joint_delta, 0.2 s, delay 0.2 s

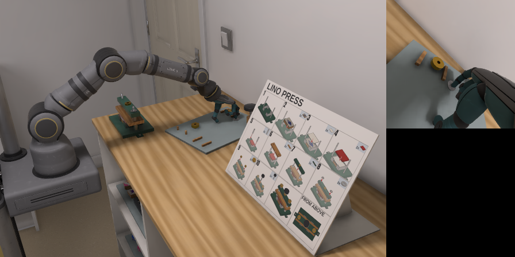R joints 6 49 10 67 -20 28 18, 680 0 967, 0 1 -100, 100 -10 0, 41, tips 12 2 98, 13 76 98, 5 36 62. Torso joints 593. Base. Camera -3 -1328 1652, 34 83 -43, 91 -41 -7

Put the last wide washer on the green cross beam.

R502536510424505541481482t501513493i501488493m500500500 B500500500
